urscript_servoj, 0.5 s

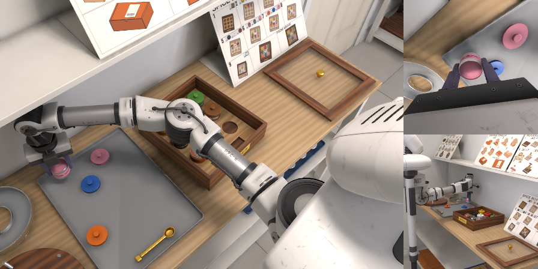R joints 7 97 -91 58 -82 92 -106, 854 247 65, 0 1 -100, -39 -92 -1, 48. Torso joints 561. Base. Camera 205 351 967, 39 -42 -82, -73 -68 1
servoj([0.1308, 1.6993, -1.5949, 1.0113, -1.4395, 1.6088, -1.8533])
rq_move(143)
set_torso([0.561])
set_base([0.000, 0.000, 0.0000])

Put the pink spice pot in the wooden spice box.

servoj([0.5026, 1.7669, -1.5184, 1.4555, -1.3716, 1.6380, -1.6902])
rq_move(166)
